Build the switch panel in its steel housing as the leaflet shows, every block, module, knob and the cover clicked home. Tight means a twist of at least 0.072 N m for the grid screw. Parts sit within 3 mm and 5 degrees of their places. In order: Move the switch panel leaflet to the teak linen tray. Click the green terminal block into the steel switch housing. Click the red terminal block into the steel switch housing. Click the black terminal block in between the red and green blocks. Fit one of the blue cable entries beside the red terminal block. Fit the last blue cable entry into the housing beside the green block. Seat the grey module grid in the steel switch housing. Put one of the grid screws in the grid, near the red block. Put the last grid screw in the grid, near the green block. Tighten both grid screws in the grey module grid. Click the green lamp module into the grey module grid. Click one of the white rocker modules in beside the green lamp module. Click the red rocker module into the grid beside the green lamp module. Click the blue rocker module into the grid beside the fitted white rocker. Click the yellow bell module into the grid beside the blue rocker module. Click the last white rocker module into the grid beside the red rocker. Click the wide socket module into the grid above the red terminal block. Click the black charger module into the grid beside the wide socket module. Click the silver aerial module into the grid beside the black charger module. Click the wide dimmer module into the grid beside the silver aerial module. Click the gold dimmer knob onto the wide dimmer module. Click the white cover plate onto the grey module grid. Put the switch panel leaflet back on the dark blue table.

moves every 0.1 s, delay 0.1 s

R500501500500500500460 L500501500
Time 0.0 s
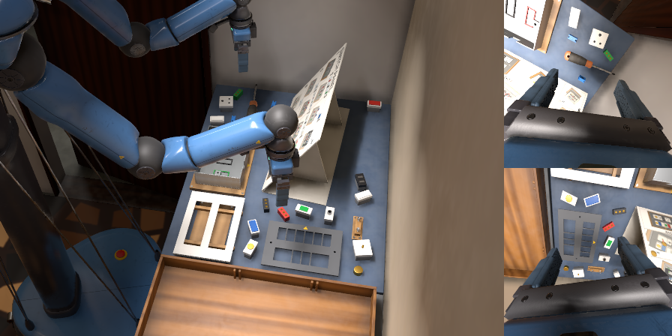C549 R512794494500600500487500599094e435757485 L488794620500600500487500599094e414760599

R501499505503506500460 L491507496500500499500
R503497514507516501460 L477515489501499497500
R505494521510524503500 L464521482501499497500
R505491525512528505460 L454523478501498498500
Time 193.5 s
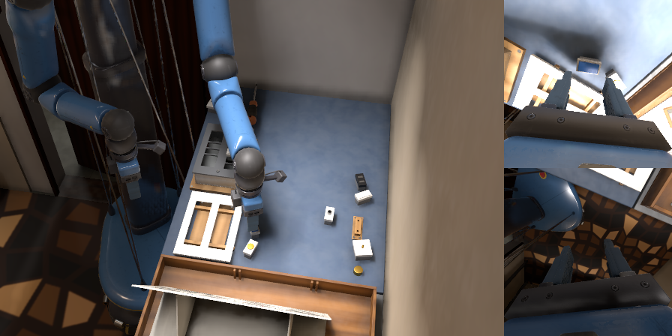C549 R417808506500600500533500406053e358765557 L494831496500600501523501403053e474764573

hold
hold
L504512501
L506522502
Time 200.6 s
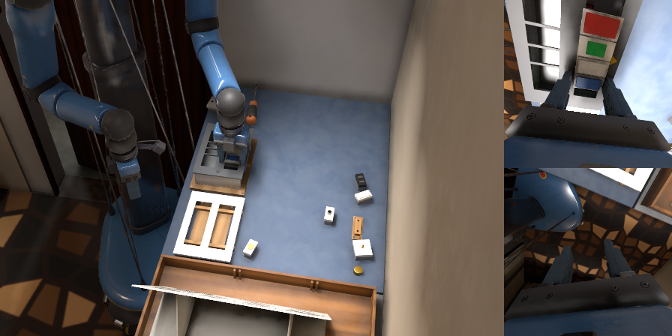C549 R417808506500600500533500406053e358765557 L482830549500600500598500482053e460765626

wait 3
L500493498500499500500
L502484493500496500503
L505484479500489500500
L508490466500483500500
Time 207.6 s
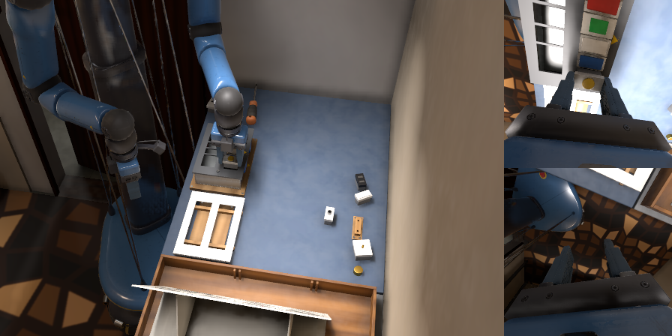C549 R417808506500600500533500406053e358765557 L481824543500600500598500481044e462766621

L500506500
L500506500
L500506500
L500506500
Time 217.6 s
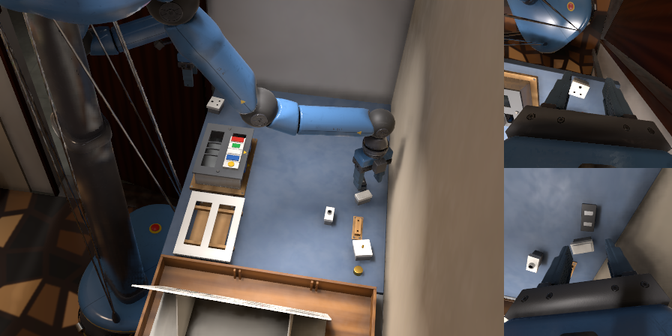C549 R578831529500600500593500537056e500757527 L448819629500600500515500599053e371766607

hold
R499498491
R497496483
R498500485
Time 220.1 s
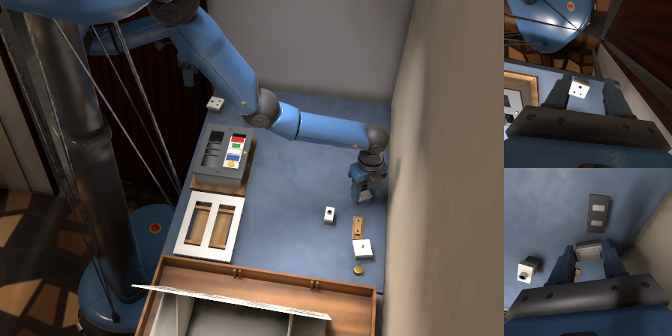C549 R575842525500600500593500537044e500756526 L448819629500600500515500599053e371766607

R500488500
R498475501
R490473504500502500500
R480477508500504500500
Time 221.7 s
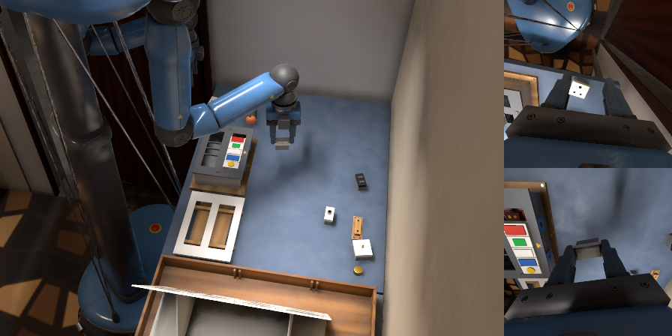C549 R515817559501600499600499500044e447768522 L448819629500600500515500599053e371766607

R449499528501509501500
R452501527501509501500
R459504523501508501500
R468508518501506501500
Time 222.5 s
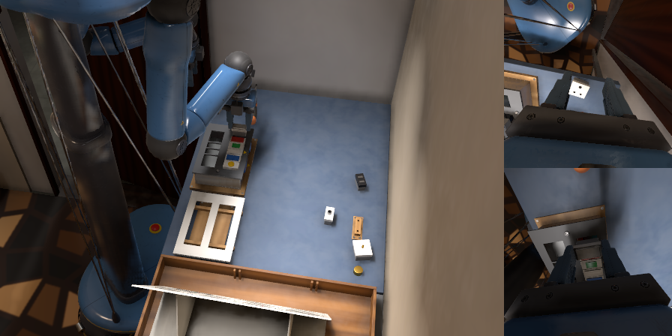C549 R487821575500600500598500482044e443767509 L448819629500600500515500599053e371766607

R500501500
hold
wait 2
R500503500
R499504500
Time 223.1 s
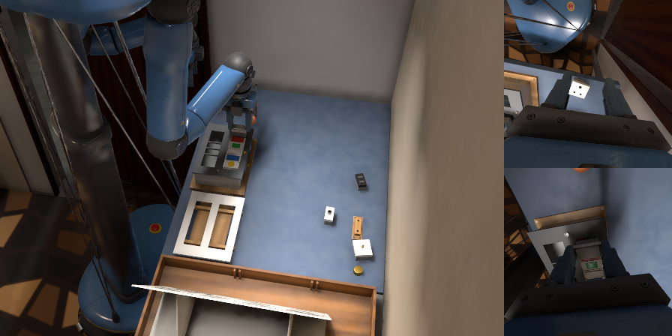C549 R487822575500600500598500482044e443767509 L448819629500600500515500599053e371766607

R499504500
R499504500
R499505500
R500506500
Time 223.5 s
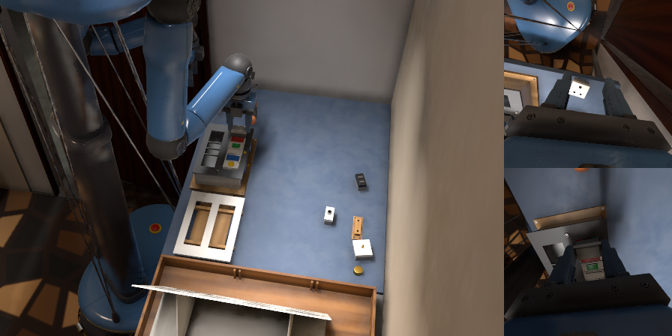C549 R487823575500600500598500482044e443767508 L448819629500600500515500599053e371766607

R500506500
R500506500
R500506500
R500506500
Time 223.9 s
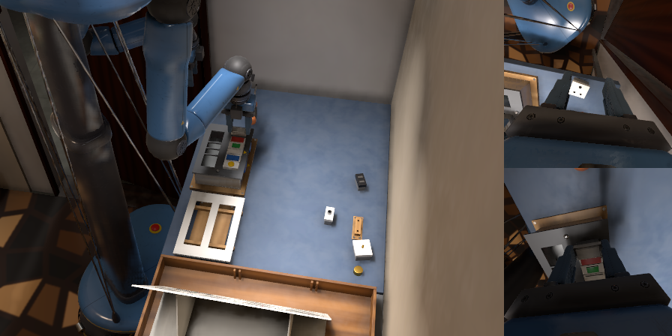C549 R486825575500600500598500482044e443767508 L448819629500600500515500599053e371766607

R500506500
R500506500
R500506500
R500506500
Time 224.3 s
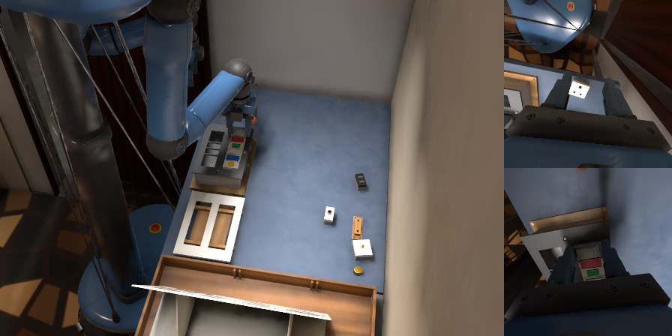C549 R486827575500600500598500482044e443767508 L448819629500600500515500599053e371766607

R500506500
R500507500
R500509500
R500511500
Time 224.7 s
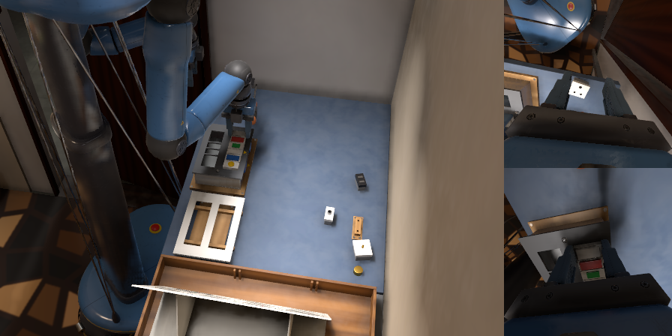C549 R486829575500600500598500482044e444767509 L448819628500600500515500599053e371766607

R501502501
hold
hold
hold
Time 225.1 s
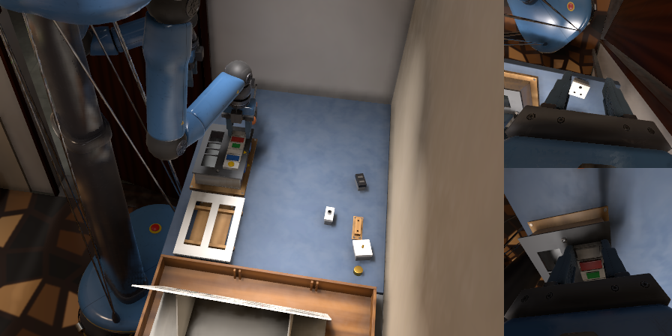C549 R486829575500600499598500482044e444767509 L448819628500600500515500599053e371766607

hold
hold
R500502500501500500510
R500503500501500500509
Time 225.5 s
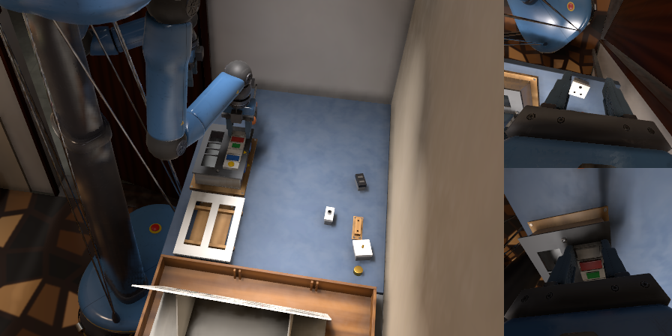C549 R486829575500600499598500482044e444767509 L448819628500600500515500599053e371766607

hold
hold
hold
hold
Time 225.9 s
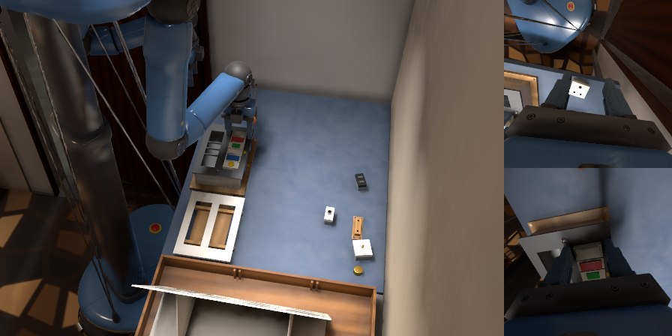C549 R486829575500600500598500482054e443767508 L448819629500600500515500599053e371766607

hold
hold
hold
R500493501500497500500 L485501502500494500500
R499486503500492500503 L470500505500488500500
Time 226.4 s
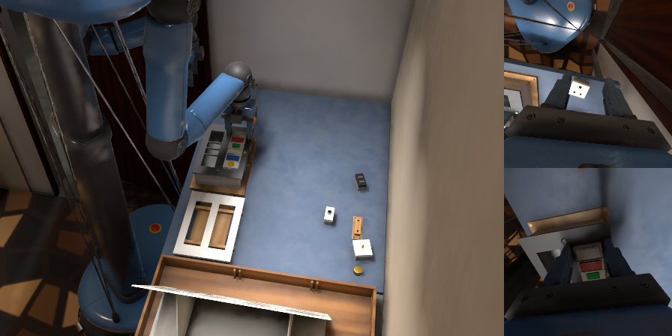C549 R486829575500600500598500482053e443767508 L447819629500600500514500599053e371766607

R497486505500481500500 L459499507500485500500
R495491507500471500500 L454499507500483500500
R495495509500465500500 L455500507500483500500
R495496510500463500500 L462500507501485500500
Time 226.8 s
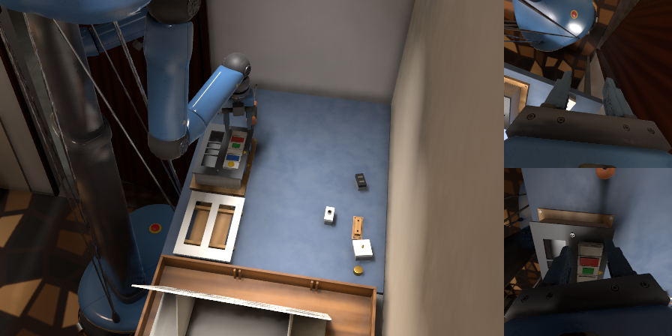C549 R485823578500600500599500516056e444767509 L429818632500600499489501599053e359762597

R495498510500463500500 L472500505501489501500
R496499510500462500500 L482501503500492501500
R496499510499462500500 L491501502
R495499510499463500500 L497501501
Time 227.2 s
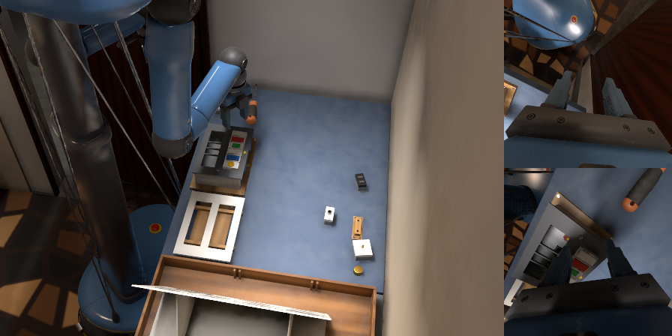C549 R483822582500600500574500568056e447767511 L418818634500600500474500597053e355757585

R495500510500463501500
R495500510500462501500
R495500509500462500500
R495501509500462500500
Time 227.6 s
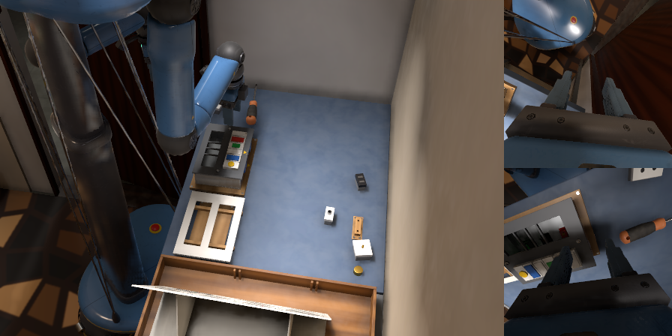C549 R481821587500600499525501597056e449768514 L417818634500600500474500597053e355757584

R496501510500463501500
R496501510500463501500
R495501510501462500500
R495501510501462500500
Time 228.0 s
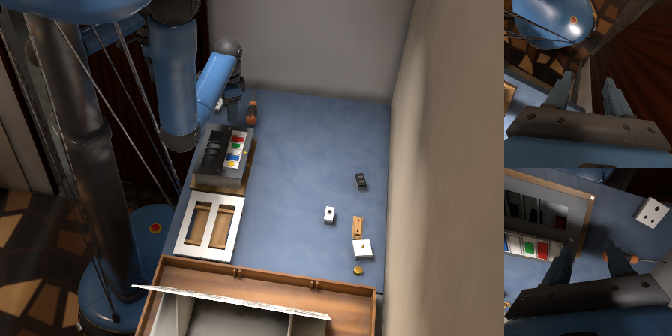C549 R479821591500600499468500595056e451768516 L417818634500600500474500597053e355757584

R496501510500462500500
R496501510500462500500
R495502509500463500500
R495502510500463500500
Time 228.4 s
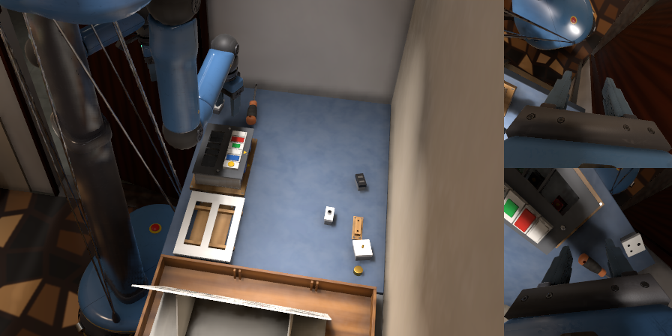C549 R477821596500600500421500561056e452769519 L417818634500600500474500597053e355757584

R496502510500462500500
R496502509500462501500
R495502510500462501500
R495502510500462500500
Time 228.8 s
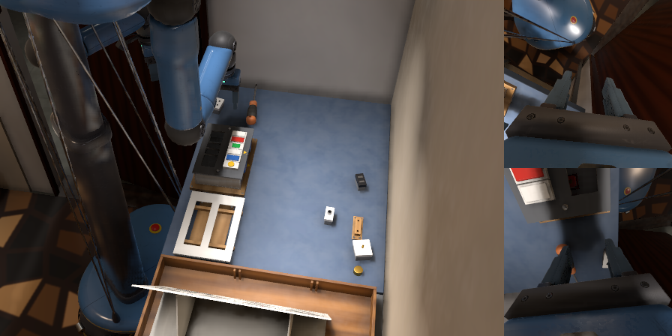C549 R475821600499600500400499507056e454769523 L417818634500600500474500597053e355757584

R496503509500463500500
R496502510500463500500
R495502510501462500500
R495503509501462500500
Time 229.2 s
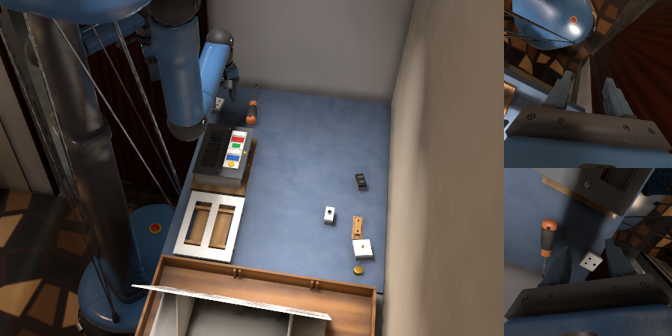C549 R473822604500600500413500451056e455769527 L417818634500600500474500597053e355757584

R496503509500462500500
R496503510500462500500
R495503510500463500500
R495503510500463500500
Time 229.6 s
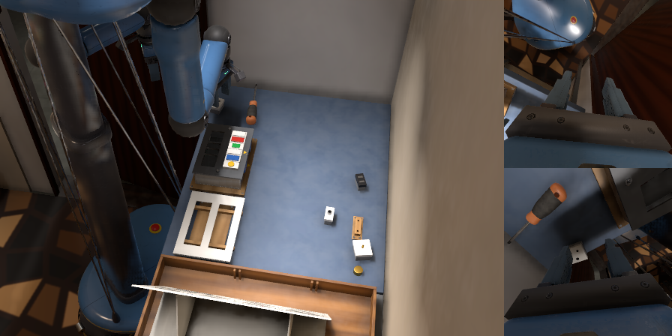C549 R471823609500600500454500411056e455769530 L417818634500600500474500597053e355757584

R496503510500462500500
R496504510500462500500
R496504510500462500500
R495503509500462500500
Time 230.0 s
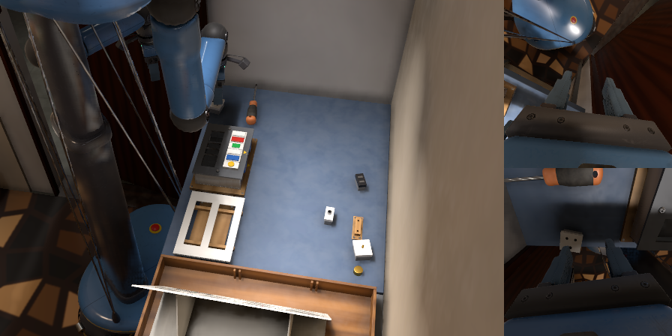C549 R469824613500600499503499400056e456768534 L417818634500600500474500597053e355757584

R495504509500463500500
R496504510501463501500
R496505510501462501500
R496506509500463500500
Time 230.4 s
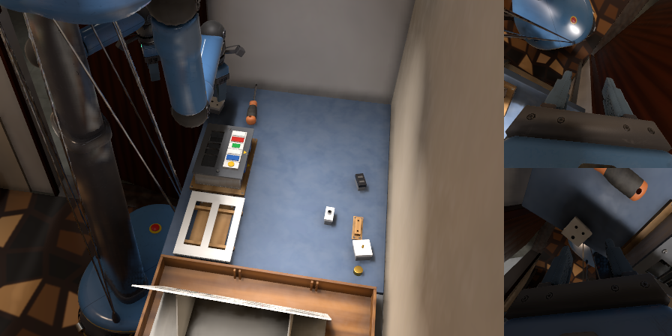C549 R467825617500600500563500422056e456768538 L417818634500600500474500597053e355757584

R496507509500466500500
R496508508500472500500
R498511505500481500500
R499512502500490500500
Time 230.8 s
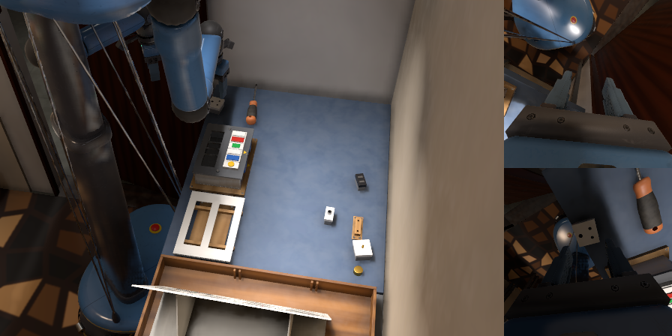C549 R466828621500600499592500460056e456767542 L417818634500600500474500597053e355757584

R500509500
R500504500501499500500
hold
hold
